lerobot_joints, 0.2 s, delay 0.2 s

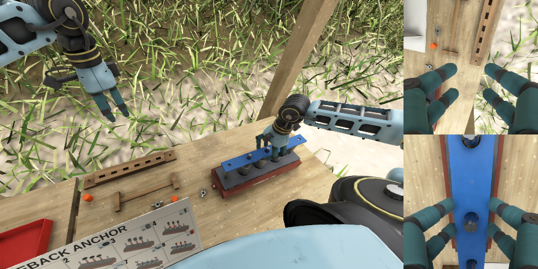R joints 63 99 -79 128 -97 74 29, 334 -392 179, 2 1 -100, -100 -1 -2, 35, tips 18 -25 131, 19 27 131, -19 26 131, -19 -25 131. L joints 111 22 -93 77 -72 99 68, 511 79 399, 0 0 -100, 98 21 0, 32, tips 19 24 131, 19 -24 131, -19 -24 131, -19 24 131. Torso joints 780. Base. Camera 126 -31 675, 59 -23 -77, -36 -93 0
{"right_j1.pos": 63.3, "right_j2.pos": 99.3, "right_j3.pos": -78.9, "right_j4.pos": 127.7, "right_j5.pos": -96.6, "right_j6.pos": 74.2, "right_j7.pos": 29.2, "right_grip.pos": 31, "right_thumb_x.pos": 18.4, "right_thumb_y.pos": -24.7, "right_thumb_z.pos": 130.7, "right_index_x.pos": 18.6, "right_index_y.pos": 26.7, "right_index_z.pos": 131.3, "right_middle_x.pos": -18.6, "right_middle_y.pos": 26.5, "right_middle_z.pos": 131.4, "right_ring_x.pos": -18.6, "right_ring_y.pos": -25.0, "right_ring_z.pos": 131.0, "left_j1.pos": 111.1, "left_j2.pos": 22.1, "left_j3.pos": -92.8, "left_j4.pos": 77.0, "left_j5.pos": -72.1, "left_j6.pos": 99.3, "left_j7.pos": 68.0, "left_grip.pos": 28, "left_thumb_x.pos": 19.0, "left_thumb_y.pos": 23.9, "left_thumb_z.pos": 130.6, "left_index_x.pos": 18.6, "left_index_y.pos": -24.2, "left_index_z.pos": 131.0, "left_middle_x.pos": -18.6, "left_middle_y.pos": -23.8, "left_middle_z.pos": 130.9, "left_ring_x.pos": -18.6, "left_ring_y.pos": 24.1, "left_ring_z.pos": 130.8, "t1.pos": 780.2, "forward.pos": 0.0, "left.pos": 0.0, "turn_left.pos": 0.0}

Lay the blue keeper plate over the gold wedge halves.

{"right_j1.pos": 63.1, "right_j2.pos": 99.3, "right_j3.pos": -79.0, "right_j4.pos": 127.8, "right_j5.pos": -96.8, "right_j6.pos": 74.0, "right_j7.pos": 29.4, "right_grip.pos": 18, "right_thumb_x.pos": 18.4, "right_thumb_y.pos": 0.4, "right_thumb_z.pos": 120.7, "right_index_x.pos": 18.6, "right_index_y.pos": -12.3, "right_index_z.pos": 112.3, "right_middle_x.pos": -18.6, "right_middle_y.pos": -13.5, "right_middle_z.pos": 111.4, "right_ring_x.pos": -18.6, "right_ring_y.pos": 12.2, "right_ring_z.pos": 112.3, "left_j1.pos": 111.1, "left_j2.pos": 22.3, "left_j3.pos": -92.8, "left_j4.pos": 77.2, "left_j5.pos": -72.1, "left_j6.pos": 99.2, "left_j7.pos": 68.0, "left_grip.pos": 29, "left_thumb_x.pos": 19.0, "left_thumb_y.pos": 24.4, "left_thumb_z.pos": 130.6, "left_index_x.pos": 18.6, "left_index_y.pos": -24.3, "left_index_z.pos": 130.9, "left_middle_x.pos": -18.6, "left_middle_y.pos": -23.2, "left_middle_z.pos": 130.9, "left_ring_x.pos": -18.6, "left_ring_y.pos": 23.7, "left_ring_z.pos": 130.9, "t1.pos": 780.5, "forward.pos": -0.1, "left.pos": 0.0, "turn_left.pos": 0.0}
